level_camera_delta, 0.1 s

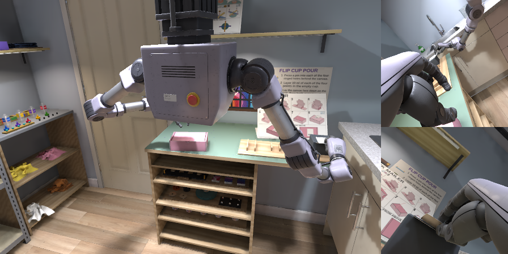R 685 537 1099, 26 31 91, 9 -95 30, 0, tips 15 41 124, 21 52 125, 5 53 125, -11 41 61, -27 37 55. L -50 434 1187, 33 94 -9, -91 35 23, 17, tips 15 -24 124, 22 -68 125, 5 -44 74, -11 -40 66, -27 -38 60. Base. Camera 1448, -1 36 93, 100 4 0

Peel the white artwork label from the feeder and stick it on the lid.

R494485486500500499500t502515494i499491497m500493496r500500498l500501498 L500500499500500500501t500500500i500500500m500500500r500499500l500500500 B500500500
